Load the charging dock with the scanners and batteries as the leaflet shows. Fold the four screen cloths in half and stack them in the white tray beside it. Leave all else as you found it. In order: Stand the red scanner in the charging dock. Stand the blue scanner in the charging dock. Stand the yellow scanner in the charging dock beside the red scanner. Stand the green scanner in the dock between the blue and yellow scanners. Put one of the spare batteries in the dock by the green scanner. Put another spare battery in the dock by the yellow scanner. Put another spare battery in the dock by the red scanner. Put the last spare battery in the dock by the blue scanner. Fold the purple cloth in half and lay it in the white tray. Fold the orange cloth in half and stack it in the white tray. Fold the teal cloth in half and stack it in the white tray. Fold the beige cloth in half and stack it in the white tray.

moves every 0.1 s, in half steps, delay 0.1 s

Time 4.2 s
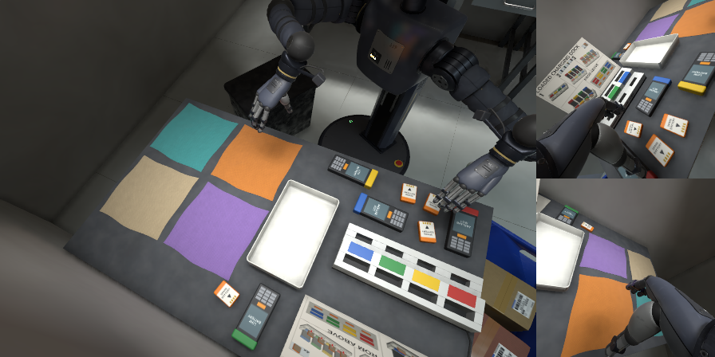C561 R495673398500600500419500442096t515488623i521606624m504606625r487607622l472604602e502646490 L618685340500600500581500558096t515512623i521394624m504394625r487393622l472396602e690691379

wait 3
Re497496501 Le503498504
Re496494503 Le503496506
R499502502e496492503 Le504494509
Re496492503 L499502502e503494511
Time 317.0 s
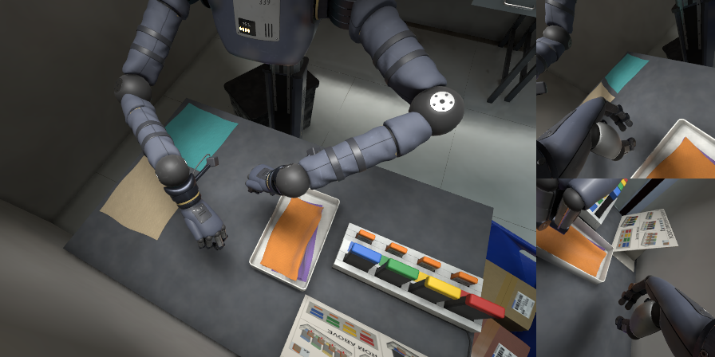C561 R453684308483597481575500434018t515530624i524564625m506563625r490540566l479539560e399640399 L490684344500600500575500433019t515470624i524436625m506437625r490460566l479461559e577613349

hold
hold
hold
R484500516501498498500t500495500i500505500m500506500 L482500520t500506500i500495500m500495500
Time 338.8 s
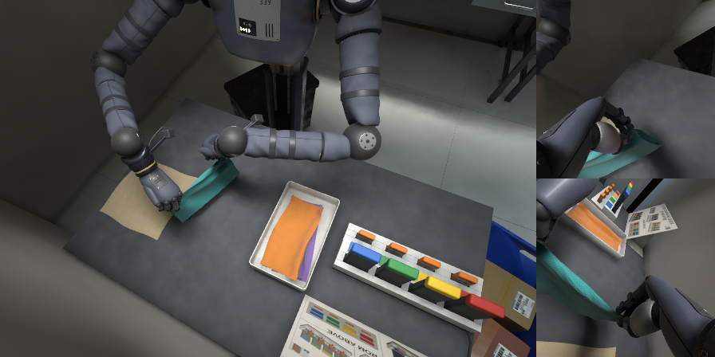C561 R422688335489599487575500434000t513532625i523546624m503547625r489543556l478542551e374640427 L455688374500600500575500434000t514457623i523444625m506444624r490457556l478458551e549647357

L501500498500502500500
hold
hold
hold
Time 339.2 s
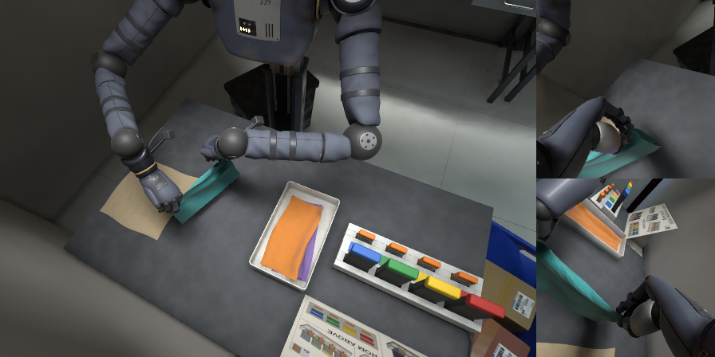C561 R422688334489598487575500434000t513532625i523546624m503547625r489543556l478542551e374640426 L455688373500600500574500433000t514457623i523444625m506444624r490457556l478458551e549647356

hold
hold
B500500509
B500500525
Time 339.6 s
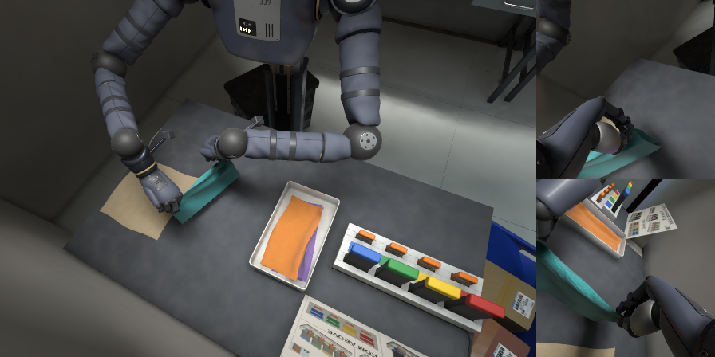C561 R422688334489598487575500434000t513532625i523546624m503547625r489543556l478542551e374640426 L455688373500600500574500433000t514457623i523444625m506444624r490457556l478458551e549647356

R504500497 L503500499 B500500544
B500500557
R506498497 B500500563
B500500560
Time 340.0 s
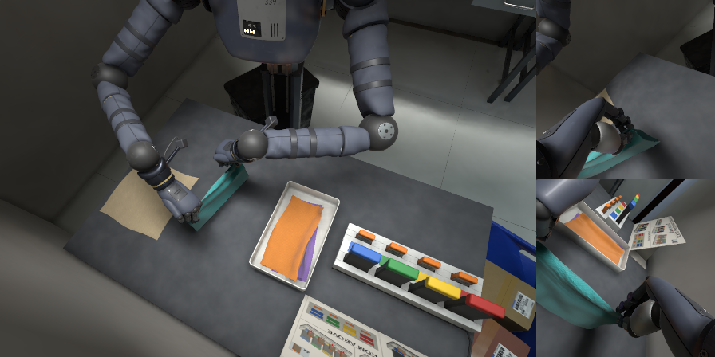C561 R440688325491599486583500444000t513532625i523546624m503547625r489543556l478542551e379640412 L467688368500600500583500444000t514457623i523444625m506444624r490457556l478458551e560647363

B500500549
B500500533
R495500502 B500500515
R495500502
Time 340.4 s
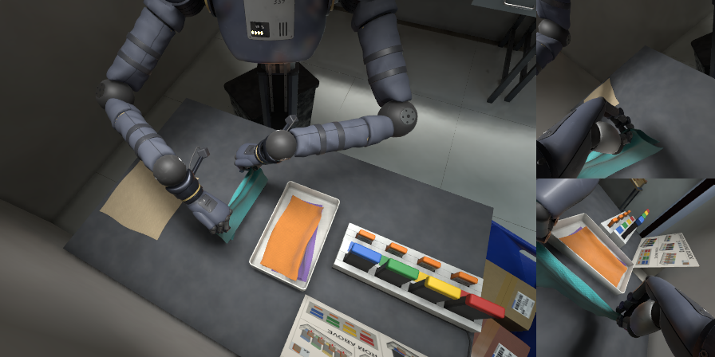C561 R458688319492598485590500455000t513532625i523546624m503547625r489543556l478542551e387640395 L479688365500600500589500455000t514457623i523444625m506444624r490457556l478458551e574647373

L497500501
hold
hold
hold
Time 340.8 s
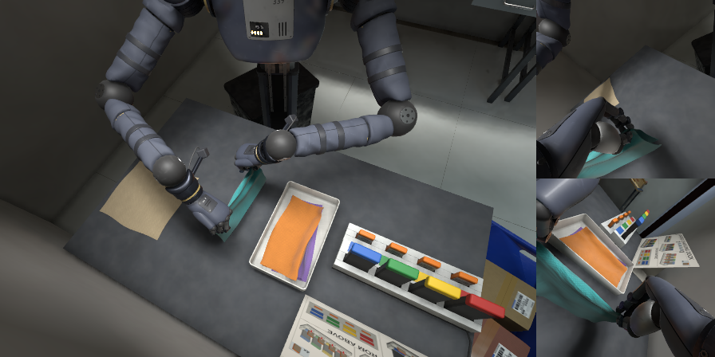C561 R457688319492598484590500455000t513532625i523546624m503547625r489543556l478542551e387640395 L478688365500600500589500455000t514457623i523444625m506444624r490457556l478458551e574647374

hold
hold
hold
hold
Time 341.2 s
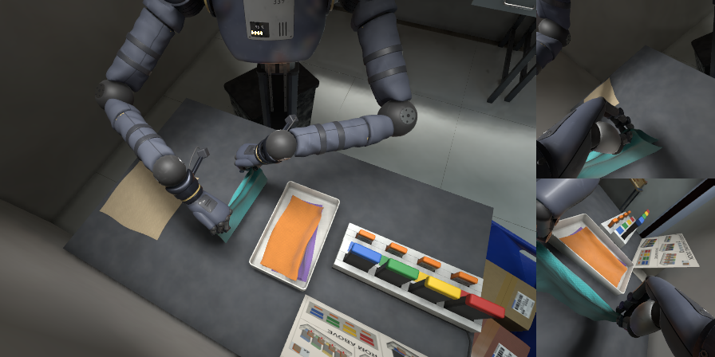C561 R457688319492598484590500455000t513532625i523546624m503547625r489543556l478542551e387640395 L479688365500600500589500455000t514457623i523444625m506444624r490457556l478458551e574647374

hold
hold
hold
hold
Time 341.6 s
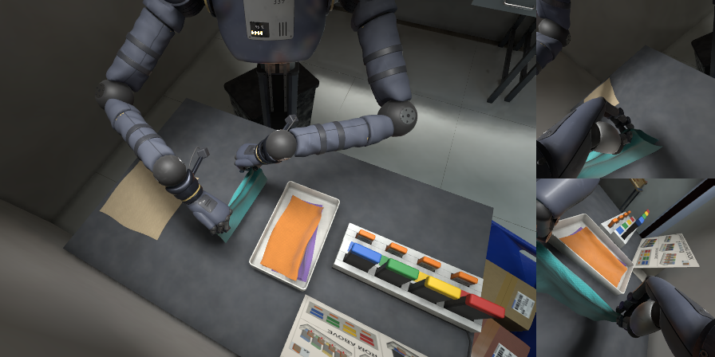C561 R457688319492598485589500455000t513532625i523546624m503547625r489543556l478542551e387640395 L479688365500600500589500455000t514457623i523444625m506444624r490457556l478458551e574647374

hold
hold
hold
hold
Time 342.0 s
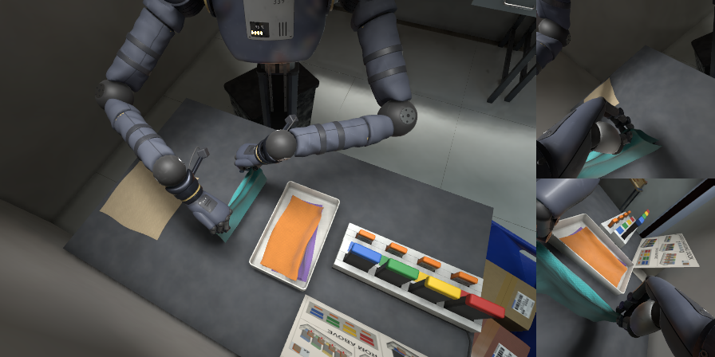C561 R457688319492598485590500455000t513532625i523546624m503547625r489543556l478542551e387640395 L478688365500600500589500455000t514457623i523444625m506444624r490457556l478458551e574647374

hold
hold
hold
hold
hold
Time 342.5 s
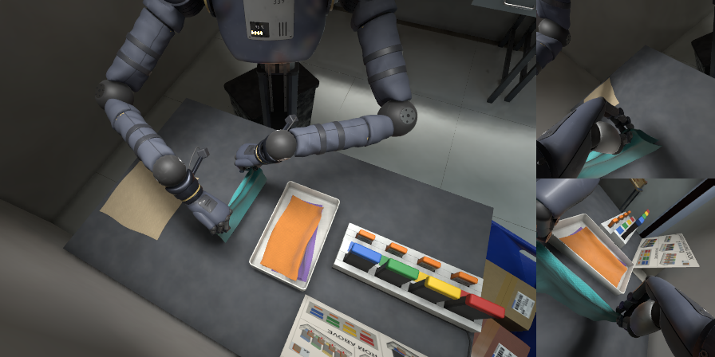C561 R457688319492598484590500455000t513532625i523546624m503547625r489543556l478542551e387640395 L479688365500600500589500455000t514457623i523444625m506444624r490457556l478458551e574647374

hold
R510500494 L509500496
R520500488497500501500 L521500491
R529500484496500503500 L533500486
R534500480496500503500 L536502483
R537502479496500503500 L537502482
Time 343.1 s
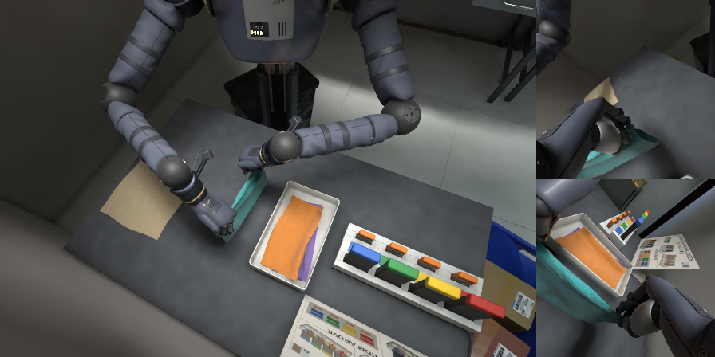C561 R459688317492598483590500455000t513532625i523546624m503547625r489543556l478542551e390641393 L481688364500600500589500455000t514457623i523444625m506444624r490457556l478458551e577646374

R536502481496500503500 L537502482
R534502480495500502500m502493496 L536502483
R536502481495500502500 L538504484
R536506481495500502500 L539504483
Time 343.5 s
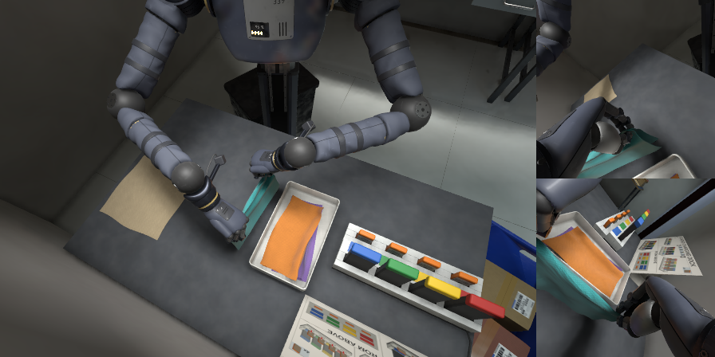C561 R468689312490598481590500456000t514532625i523546624m503547625r489543556l478542551e396642388 L490689359500600500589500455000t514457623i523444625m506444624r490457556l478458551e583645376

R537508479 L537506482
R534510480496500503500 L536510481
R533512481496500503500 L534512484
R532516483 L535516485
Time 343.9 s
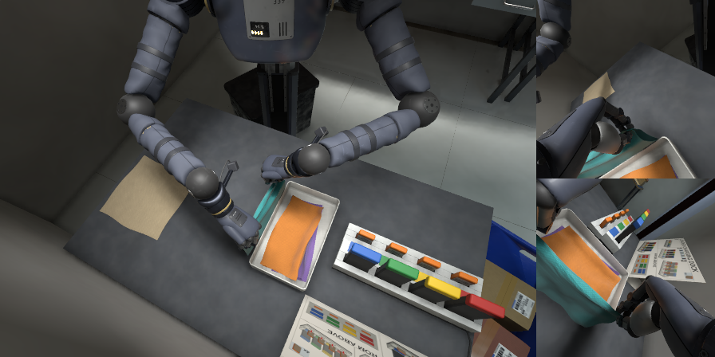C561 R476690308489597478590500456000t514532625i523546624m505547625r489543556l478542551e404643384 L498690355500600500589500455000t514457623i523444625m506444624r490457556l478458551e587644378

R532516483497500501500 L534518484
R532520483 L533520486
R531524485 L530524487
R528526486 L530526487
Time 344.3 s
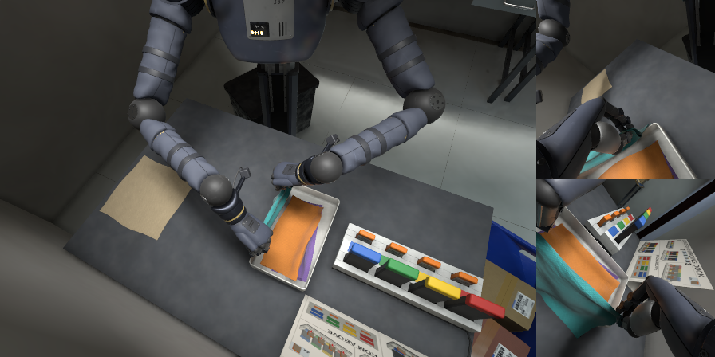C561 R483694304488597477589500455000t514532625i523546624m505547625r489543556l478542551e411645381 L505694352500600500589500455000t514457623i523444625m506444624r490457556l478458551e591644380

R528524486e532500488 L530526487
R528524486 L530524487
R529524484 L530526487
R529524484 L530526487
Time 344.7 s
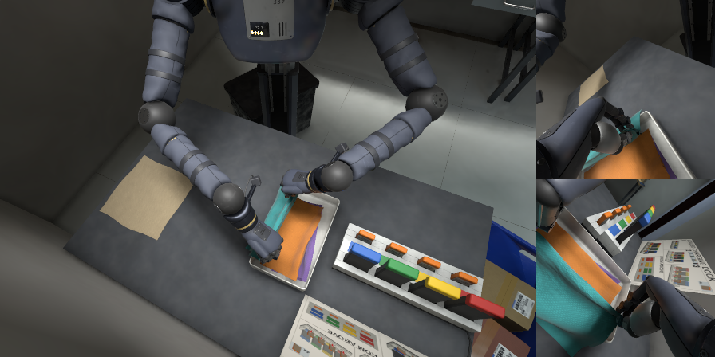C561 R489699301488597477589500455000t514532625i523546624m505547625r489543556l478542551e418645379 L511699349500600500589500455000t514457623i523444625m506444624r490457556l478458551e593644382

R528524486 L530526487
R526526485 L530526487
R526526485 L527528488
R528526486 L527528488
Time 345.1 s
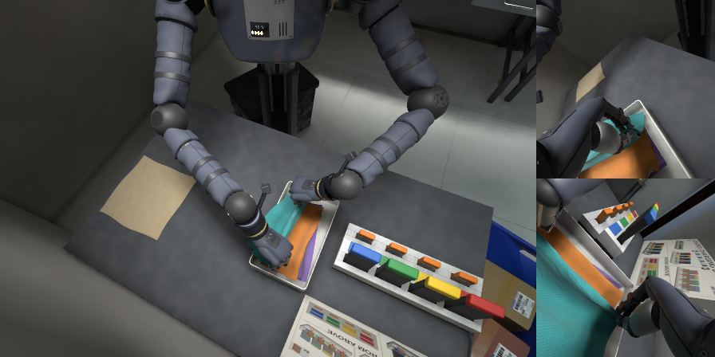C561 R495705298488597477589500455000t514532625i523546624m505547625r489543556l478542551e427646377 L518705345500600500589500455000t514457623i523444625m506444624r490457556l478458551e595645384

R528526486 L527528488
R528526486 L530528487
R526524487 L530526487
R522520489 L524520490
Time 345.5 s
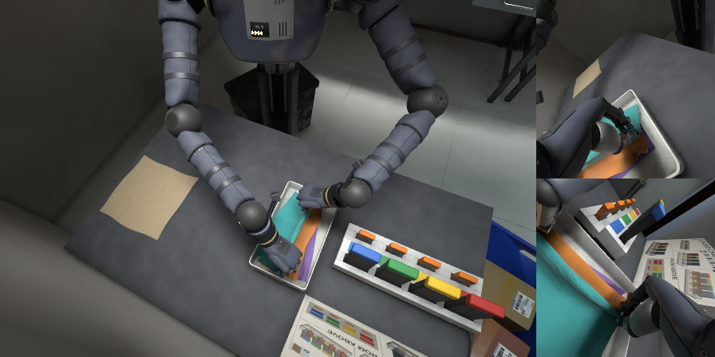C561 R501711295488597477589500455000t514532625i523546624m505547625r489543556l478542551e437646376 L523711342500600500589500455000t514457623i523444625m506444624r490457556l478458551e595646385

R515514492e528488495 L515514494
L508508498
hold
hold
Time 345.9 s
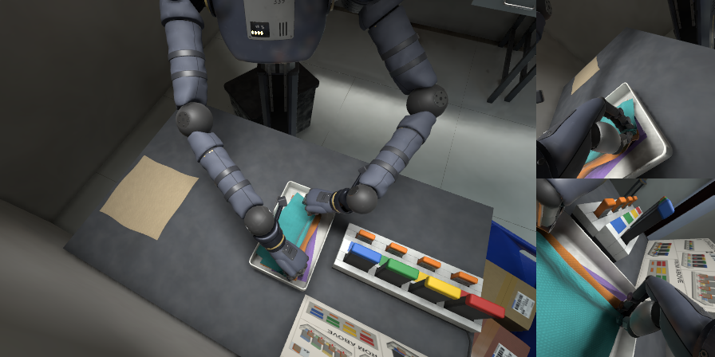C561 R505714293488597477590500455000t514532625i523546624m505547625r489543556l478542551e444644375 L527714341500600500589500455000t514457623i523444625m506443624r490457556l478458551e595646385

L499500502
R498498499 L499498502
R492490502 L493490505
R483478507 L484480509
